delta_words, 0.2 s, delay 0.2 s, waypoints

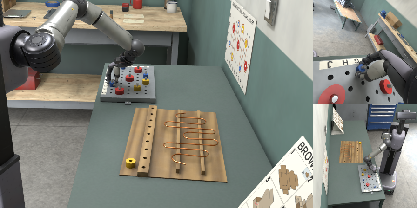R -165 651 1565, -16 98 -14, -67 0 74, 22, tips 13 19 105, 20 52 106, 6 55 106, -8 36 47. Base. Camera 689, 2 43 90, 100 -4 0

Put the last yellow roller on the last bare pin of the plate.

R right 3 up 39 near 15 open 24t500490499i499516498m500514500r500498507 B500500500
